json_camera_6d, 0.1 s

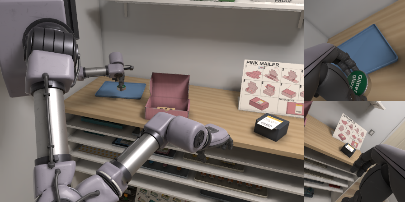R 178 154 818, 20 73 65, 63 -61 49, 52, tips 15 13 124, 24 80 126, 5 80 125, -14 81 121, -35 81 109. L -181 -86 1573, -1 90 44, 6 44 -89, 47, tips 15 -15 124, 23 -77 125, 5 -76 125, -12 -42 56, -28 -40 51. Base. Camera 1593, 1 -90 -44
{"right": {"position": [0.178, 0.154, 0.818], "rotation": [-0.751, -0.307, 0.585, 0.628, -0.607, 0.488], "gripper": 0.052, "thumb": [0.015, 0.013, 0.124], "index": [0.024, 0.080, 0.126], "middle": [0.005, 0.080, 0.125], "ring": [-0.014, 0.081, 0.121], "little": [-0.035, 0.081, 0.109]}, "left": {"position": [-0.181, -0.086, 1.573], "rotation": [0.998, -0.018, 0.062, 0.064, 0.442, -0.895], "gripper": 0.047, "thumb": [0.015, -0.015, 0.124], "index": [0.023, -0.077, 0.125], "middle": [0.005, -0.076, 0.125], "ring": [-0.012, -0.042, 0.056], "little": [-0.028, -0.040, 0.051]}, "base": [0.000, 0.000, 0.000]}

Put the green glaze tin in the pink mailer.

{"right": {"position": [0.177, 0.155, 0.817], "rotation": [-0.751, -0.307, 0.584, 0.628, -0.607, 0.487], "gripper": 0.052, "thumb": [0.015, 0.014, 0.125], "index": [0.023, 0.080, 0.126], "middle": [0.005, 0.080, 0.125], "ring": [-0.014, 0.081, 0.121], "little": [-0.036, 0.081, 0.109]}, "left": {"position": [-0.181, -0.085, 1.573], "rotation": [0.998, -0.018, 0.063, 0.064, 0.443, -0.894], "gripper": 0.032, "thumb": [0.016, -0.026, 0.122], "index": [0.022, -0.070, 0.124], "middle": [0.005, -0.071, 0.124], "ring": [-0.012, -0.042, 0.056], "little": [-0.027, -0.040, 0.051]}, "base": [-0.024, -0.035, -0.001]}
